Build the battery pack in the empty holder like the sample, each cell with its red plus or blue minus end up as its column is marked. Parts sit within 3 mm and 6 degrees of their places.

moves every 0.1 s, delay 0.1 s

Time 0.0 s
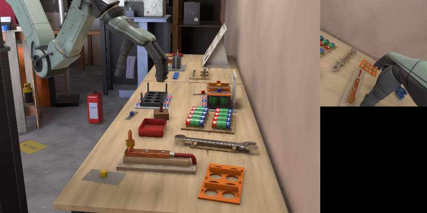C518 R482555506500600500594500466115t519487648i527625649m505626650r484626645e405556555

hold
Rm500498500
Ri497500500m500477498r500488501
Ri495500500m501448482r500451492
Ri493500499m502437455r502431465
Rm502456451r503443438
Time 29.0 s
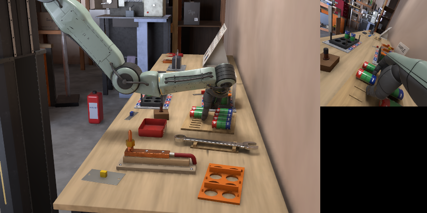C518 R543618601479595521522484596023t520527648i520586650m508553589r487549579e468574568

Rt500499501
hold
hold
hold
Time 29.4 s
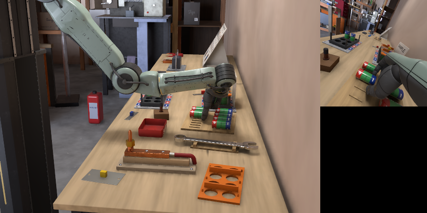C518 R543618601479595521522484596023t520527649i520586650m508553589r487549579e468574568

Rt499499500
hold
Rt500503500i500498500
R500500501t500505500i500496500
R501500502t500505500
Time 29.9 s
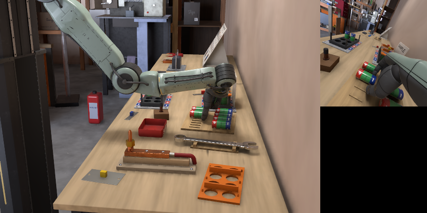C518 R543618602479595521522484596018t520531649i520584650m508553589r487549579e468574568

R501499502t500505500i500496500
Rt499505500i500496500
Rt500500499i501496500
R500500501t500502499i500498500
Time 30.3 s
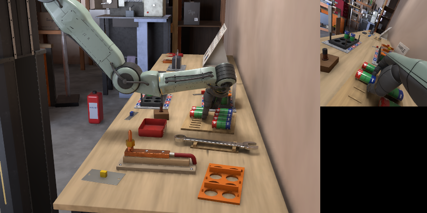C518 R543618602479595521522484596015t519532649i520581650m508553589r487549579e468574568

Rt501510497i501491498m500500498r500500498
R500497500t502519496i502485496m500500496r500500496
R500490500t502522494i503481494
R499483502499500499500t502520494m500500496r500500497
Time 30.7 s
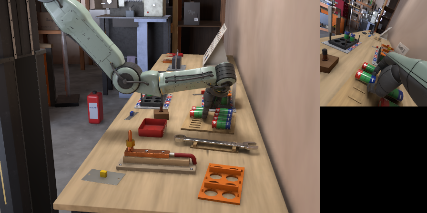C518 R543616602479595521523484596012t520535648i520580650m508553586r487549576e468573568

R498477507497500497500t502520494i503480494m500500496r500500497
R496473512494501495500m500500496r500500497
R494474519491501492500m500500496r500501497
R491477525488501490500m500500496r500501497
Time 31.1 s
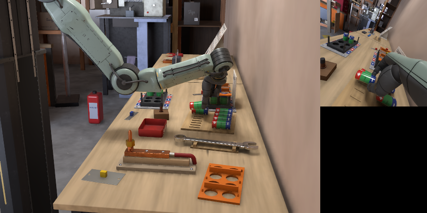C518 R542605608489599510523493597012t519535648i520579650m508553580r487549572e465576572

R490480530486501488500
R488482533484501485500m500500497r500501497
R485483537483501483500
R481484538483501481500m500501498r500501498
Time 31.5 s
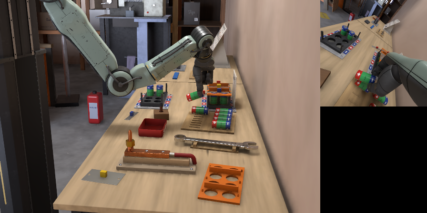C518 R538598620509599488525510596012t519535648i520579650m508553577r487550569e458581584

R475486536486501479500
R470489533489500477500
R465491529492499476500
R462493525494498476500
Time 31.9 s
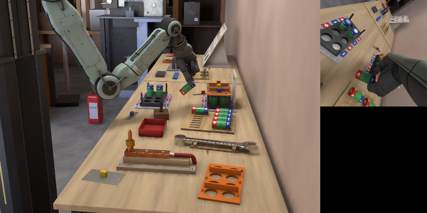C518 R525591636545584469531518593013t519535648i520579650m508554576r487551568e439588592

R461495521497497477500
R461497519499497477500
R461499516500497478500
R462500515501496479500
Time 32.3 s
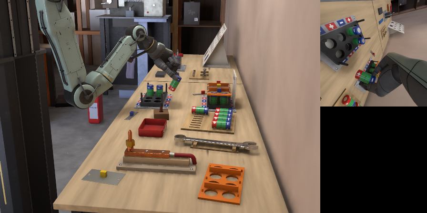C518 R509589645572563470532509594013t520535648i520579650m508554576r487551568e415595585

R464501514501496480500
R468501512501496482500
R476501509500497486500
R484501506500498491500
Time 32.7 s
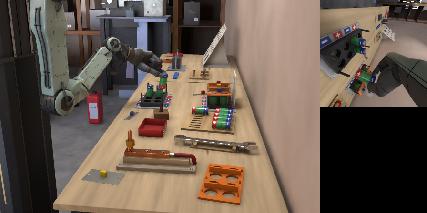C518 R498589650586544474528502596013t520535648i520579650m508554576r487551568e401596570

R491502504500498495500
R494502503500499497500
R496501502500500498500
R498501500500500498500
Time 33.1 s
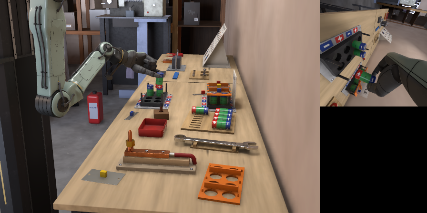C518 R495589651588540475527500596013t520535648i520579650m508554576r487551568e400596567

R499502500
hold
hold
R499509499501500501500
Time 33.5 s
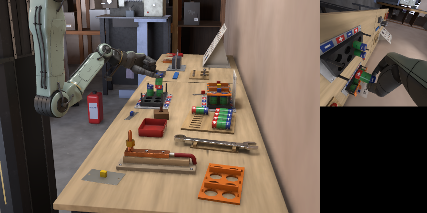C518 R495590651589539475527500596013t520535648i520579650m508554576r487551568e400596566

R498520499502500501500
R499528499501500501500
R499530500501500501500
R499526500
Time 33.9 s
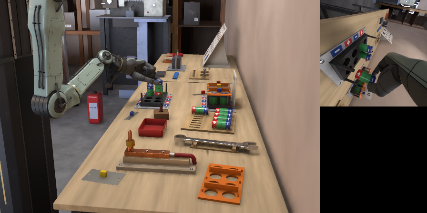C518 R495601651588541476527498596013t520535648i520579650m508554576r487551568e397595563

R499519500
R499513500
R498511500
R496510501
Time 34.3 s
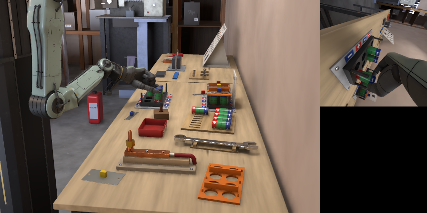C518 R494608651588541476527498596013t520535648i520579650m508554576r487551568e397595561

R495507501
R496504500
hold
hold
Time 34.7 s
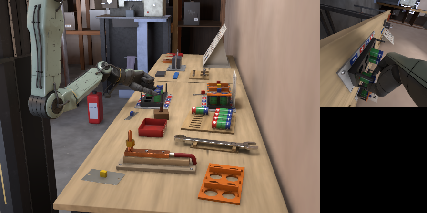C518 R493609651588540476527498596013t519535648i520580650m508554576r487551568e397595560

R500501500
Rt502515496i502485496r500501500
Rt501505499i501495499r500501500
Rt500499500i500501500r500499500
Rr500499500
Rt500499500
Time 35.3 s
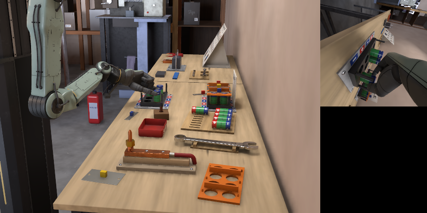C518 R492610652588541476527498596016t519533649i520582650m508554576r487551568e397595560

Ri500500499
Rt501497500i500502500
Rt501493500i500505500m500499504r500499503
Ri499506500m500500507r500499506
Ri500502500m500500507r500499506
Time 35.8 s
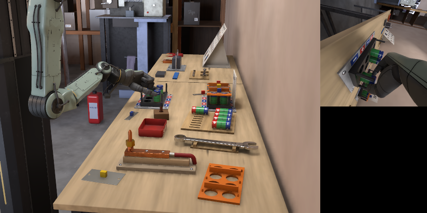C518 R493610651588541476527498596022t520529649i520585650m508553578r487550570e397595560

R500499500t500499500i500499500m500500507r500499507
R497493501m500499506r500499506
R496485500m500500503
R505479493501499501500m500500502r500500502
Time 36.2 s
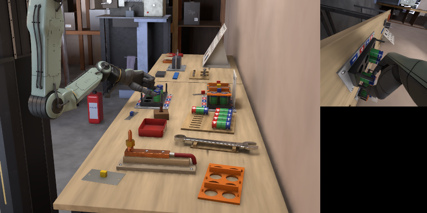C518 R492607652588541476527498596024t520526649i520586650m508553587r487548579e397595560

R516477486502499503500m500500502
R525483480502500504500
R530489478502500504500
R533494477502499504500
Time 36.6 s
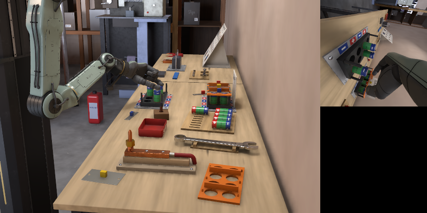C518 R501599644586546478526497596024t520526649i520586650m508553589r487548579e394595563

R533496477503499503500
R534498477503500503500
R535499476502500504500
R535500474502499504500
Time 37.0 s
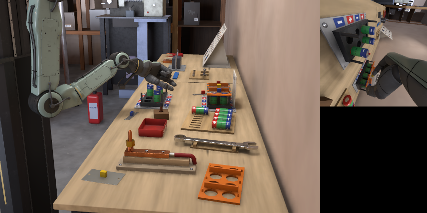C518 R514599634584551481525494597024t520526649i520586650m508553589r487548579e396596569

R535500472503499504500
R534501468503499505500
R533502466503499505500
R531504462503500505500
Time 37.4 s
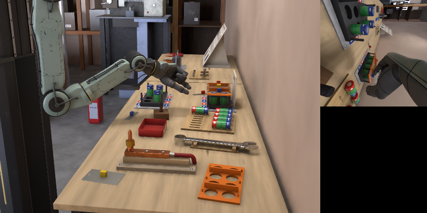C518 R529599621580558485524492597024t520526649i520586650m508553589r487548579e404596575

R529505459503500506500
R526506455503499506500
R522508452504499507500
R518510449504499507500
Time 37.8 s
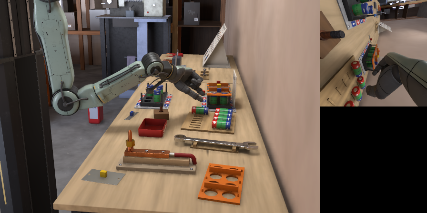C518 R542603599574566491523488597024t520526649i520586650m508553589r487548579e415596575

R516511448503499507500
R513512452503500506500
R511512459503500506500
R508511472
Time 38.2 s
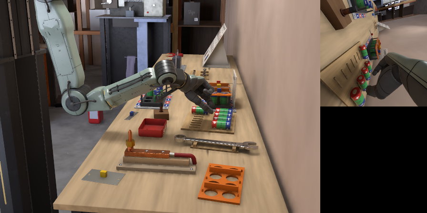C518 R546607580569572496522484596024t520526649i520586650m508553589r487548579e425594569

R505509484500500502500
R502507493
R500504498
hold
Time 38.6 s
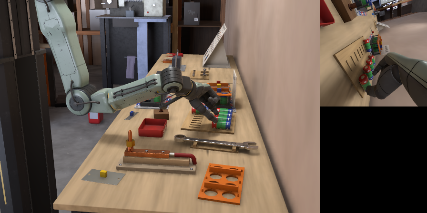C518 R548611574567574497522484596024t520526649i520586650m508553589r487548579e427593568

R500501501
hold
R500500500
R500501500
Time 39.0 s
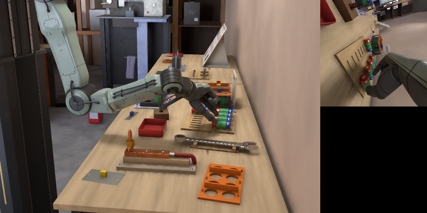C518 R548611574567574496523484596024t520526649i520586650m508553589r487548579e427594568

R499508500500499501500
R499515500501498501500
R500516500
R500513500
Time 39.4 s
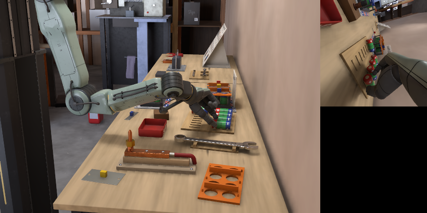C518 R548617574566575498521484596024t520526649i520586650m508553589r487548579e427594568

R499507500
hold
R500500500
hold
Rt500502500i500499500
R500500501t500505500i500496500
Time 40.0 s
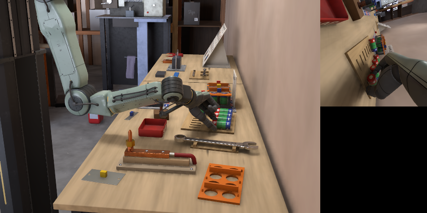C518 R548619574566575498521484596022t520527649i520585650m508553589r487548579e426594568

R500499502
R500499502t500504500i500496500
Rt500504500i501496500
Rt500504500i501496500
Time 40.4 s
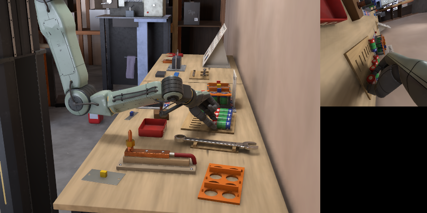C518 R548618575566575498521484596015t520533649i521581650m508553589r487548579e426594568

Rt500499500i499500500
Rt501509498i501490498m500500499r500500499
R500498500t502520494i503480494m500499496r500500496
R500491501t503528490i505473490
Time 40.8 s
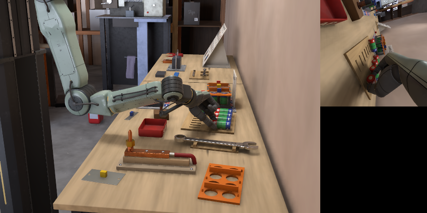C518 R548618575566575498521484596013t520534648i521579650m508552588r487549578e426594568

R500483503500500501500m500500496r500500496
R496472511502502504500t502528491i504473491m500500496r500500497
R491464521506505508500m500500496r500500497
R487463531509507512500m500500496r500501497
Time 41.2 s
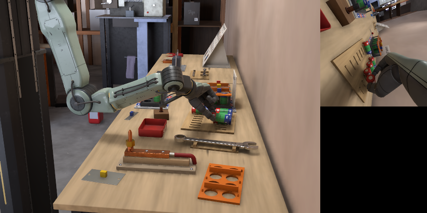C518 R546607580561579499526481595011t520535648i521578650m509552582r487549573e428593569

R484466538510508515500
R483470542511509517500i505473490m500500496r500501497
R482473544512510518500
R480476545513510519500m500501497r500501497
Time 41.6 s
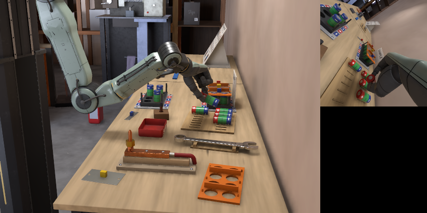C518 R538594598540591506544475586011t520535648i522578650m509552578r487550570e432592572

R478479546514510519500
R476482547514511519500
R475485547514511520500t503527491m500501499r499501499
R472489547514511521500
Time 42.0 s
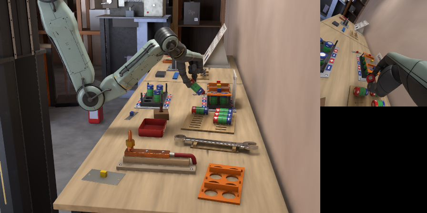C518 R527587620515597521565474571012t519535648i522578650m509553576r486551567e434592577

R470494547515511521500
R468499547515512521500
R466502546514512521500
R465504545514511520500t504528491
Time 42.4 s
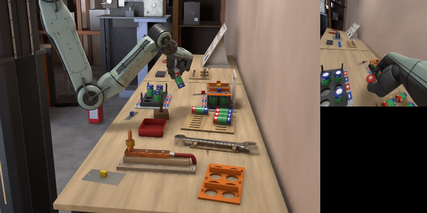C518 R510585645488589544585486551012t519535648i522578650m509554575r486552567e429593581

R467506542514510519500
R473507534511509515500
R480505525509507512500
R487503517506504508500
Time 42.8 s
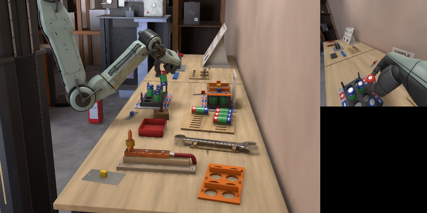C518 R499588659477577559592498539012t520535648i522578650m509554575r486552567e421595582

R491503510504503505500
R495502506503502503500
R497502504502501502500
R498502502t505527490
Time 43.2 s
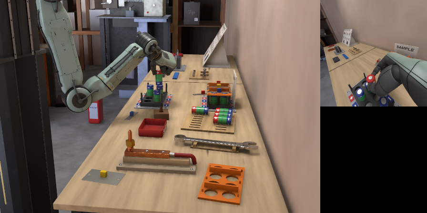C518 R497589662475574563593500537012t520535648i522578650m509554575r486552567e418595581

R499502500
hold
hold
hold
R501508499499500500500
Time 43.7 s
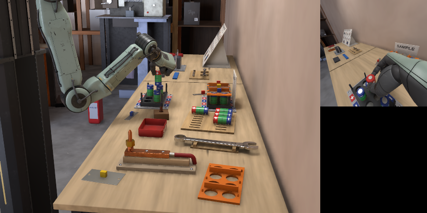C518 R497589662475574563593500537012t521535648i522578650m509554575r486552567e418595581

R501518499
R500526499499499499500
R500529498
R500526499
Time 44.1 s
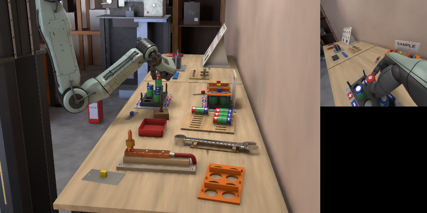C518 R497598662475575561593500538012t521535648i522578650m509554575r486552567e414596579

R500519499
R500514499
R500511499
R501510497
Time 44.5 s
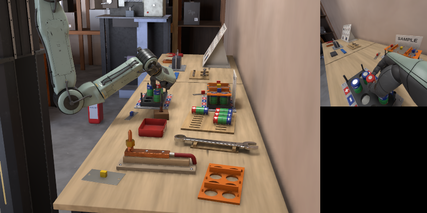C518 R497606662475575561593500538012t521535648i522578650m509554575r486552567e411596578

R502508495
R502504496
hold
R500500499499500500500
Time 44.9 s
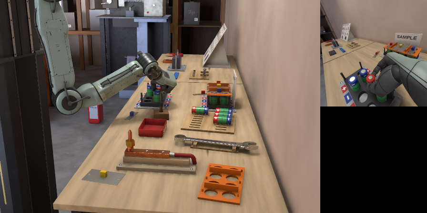C518 R498609660475575562593500538012t521535648i522578650m509554575r486552567e410596577

hold
hold
R499500500t503521494i502479493
Rt501507498i500493498
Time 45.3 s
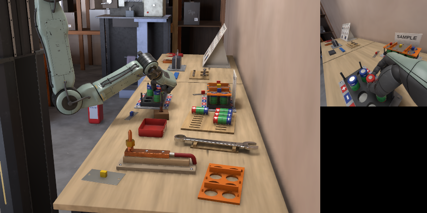C518 R498609660475575561593500538012t521535648i522579650m509554575r486552567e410596577

Rt500499500i500501500
hold
hold
Rt500500499i500501500
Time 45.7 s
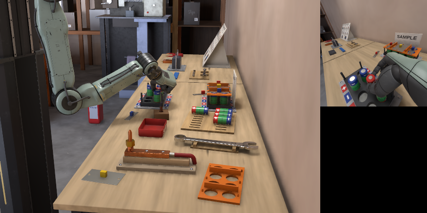C518 R497609660475575561593500538015t521533649i522581650m509554575r486552567e410596577

Rt500498500i500502500
Rt500493500i499506500m500499504r500499504
Rt499493501m500498508r500499506
Rt499496500i498502500m500498509r501499506
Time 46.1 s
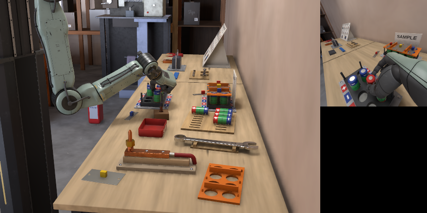C518 R497609660475575561593500538023t521527649i521586650m509553580r486550571e410596577

R501498499m499500507r501499506
R502491497m499501506r500499506
R505483493500499500500m500500503r500499505
R515478485498494498500m500500503r500499503
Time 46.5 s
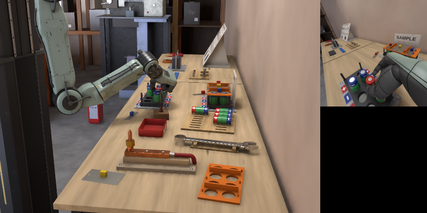C518 R498605659475575561593500538024t520526648i520586650m508552588r486549578e412596578

R527476476497488495500
R538485470495482492500
R544495467494479490500
R545501466494477490500
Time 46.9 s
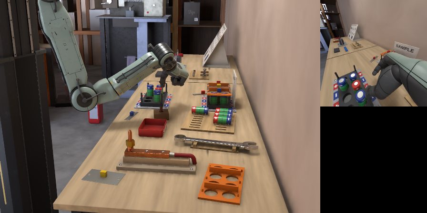C518 R513599646470582549580494560024t520526648i520586650m508552589r487548580e432592580

R544504466494477490500
R541506467494478490500
R538508468493479490500
R536510468493479490500
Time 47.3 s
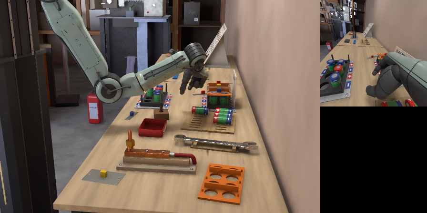C518 R533603628470591528550490586024t520526648i520586650m508552589r487548580e455583578

R533510470494480491500
R529511473495482492500
R524511477496485492500
R516510485497490494500
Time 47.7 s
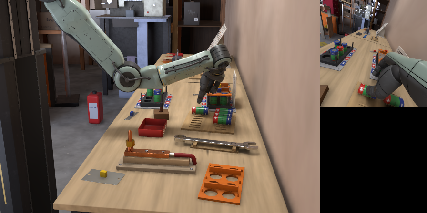C518 R544608617474595516528492596024t520526648i520586650m508552589r487548580e470572576

R508509491497495497500
R503507496498498498500
R502504499
R501503500
